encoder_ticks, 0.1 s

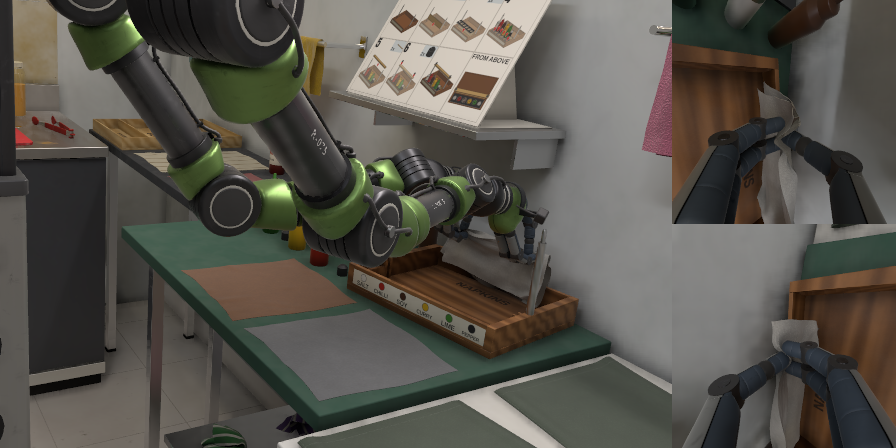R joints -23 40 54 -42 -21 -148, 843 38 123, 63 -2 -78, -75 -26 -60, 0, tips 0 -3 141, 12 7 145, -12 6 145. L joints -8 28 75 -38 -31 -153, 818 193 123, 59 23 -78, 80 0 60, 0, tips 0 5 141, 12 -7 144, -12 -7 144. Torso joints 608. Base. Camera -190 -854 532, 53 80 -28, 84 -53 10
1783,2508,2659,1575,1806,366,0,0,-3,141,12,7,145,-12,6,145,1954,2368,2896,1618,1698,310,0,0,5,141,12,-7,144,-12,-7,144,608,0,0,2048

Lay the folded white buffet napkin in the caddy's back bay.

1780,2486,2662,1535,1818,408,0,0,11,133,12,-6,138,-12,-7,138,1952,2345,2898,1601,1716,330,0,0,-8,134,12,6,138,-12,5,139,608,0,0,2048
